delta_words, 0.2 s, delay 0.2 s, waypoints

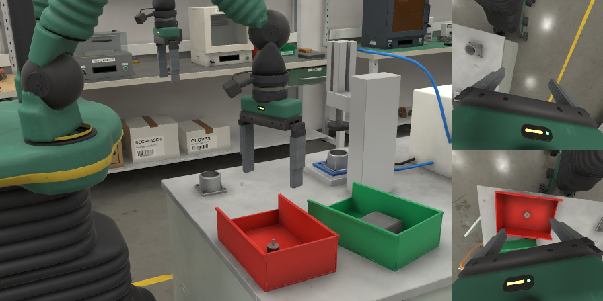R 74 327 871, 1 100 0, -68 0 73, 110. L -179 231 1468, 0 100 0, -40 0 92, 110. Base. Camera 1341, -1 31 95, 100 4 0

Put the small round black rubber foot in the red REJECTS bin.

R up 8 near 1 tipaway 0 L right 0 tipaway 0 B500499501
